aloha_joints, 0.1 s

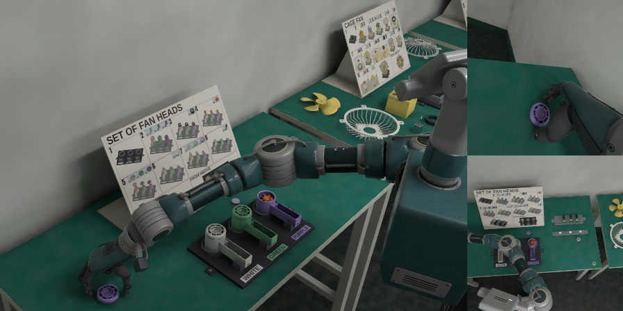R joints 77 -5 -95 50 58 -49 42, 672 187 24, -1 0 -100, 91 42 0, 67, tips 15 6 125, 23 88 125, 6 88 126, -10 41 66, -22 39 60. Torso joints 665. Base. Camera 150 927 1035, 26 -78 -57, -93 -36 7
[1.339, -0.080, -1.653, 0.868, 1.010, -0.847, 0.734, 0.70, 0.015, 0.006, 0.125, 0.023, 0.088, 0.125, 0.006, 0.088, 0.126, -0.010, 0.041, 0.066, -0.022, 0.039, 0.060, 0.665, 0.000, 0.000, 0.000]

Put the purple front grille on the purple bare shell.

[1.322, -0.086, -1.645, 0.852, 0.996, -0.838, 0.728, 0.70, 0.015, 0.005, 0.125, 0.023, 0.088, 0.125, 0.006, 0.087, 0.126, -0.010, 0.041, 0.066, -0.021, 0.039, 0.059, 0.666, 0.000, 0.000, 0.000]
